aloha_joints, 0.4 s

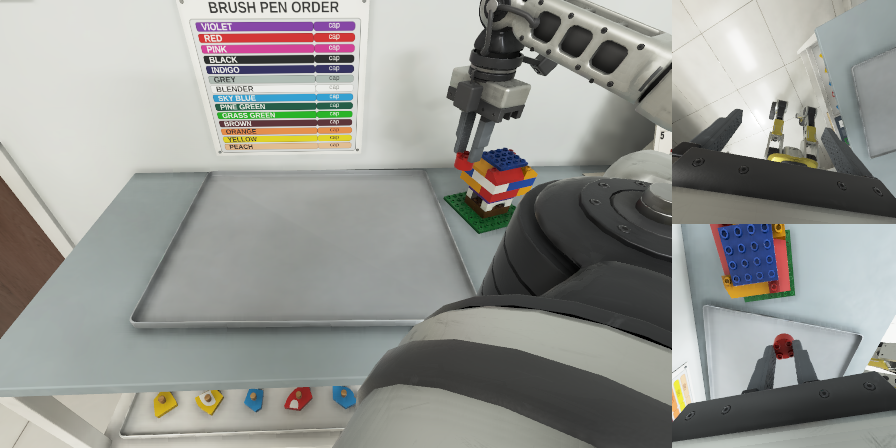R joints 90 113 -77 95 -88 103 101, 213 -607 179, 1 1 -100, -88 48 0, 25. L joints 152 31 -121 93 -40 96 -130, 375 153 386, 0 0 -100, 0 -100 0, 110. Torso joints 345. Base. Head -53 41. Camera 91 -68 447, 46 -61 -65, -80 -60 0
[2.658, 0.547, -2.111, 1.626, -0.694, 1.683, -2.269, 1.00, 1.573, 1.973, -1.345, 1.659, -1.541, 1.794, 1.756, 0.22, 0.345, 0.000, 0.000, 0.000, -0.928, 0.709]

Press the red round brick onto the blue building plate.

[2.658, 0.547, -2.111, 1.626, -0.695, 1.683, -2.270, 1.00, 1.498, 1.915, -1.300, 1.237, -1.613, 1.769, 1.476, 0.11, 0.345, 0.000, 0.000, 0.000, -0.927, 0.708]
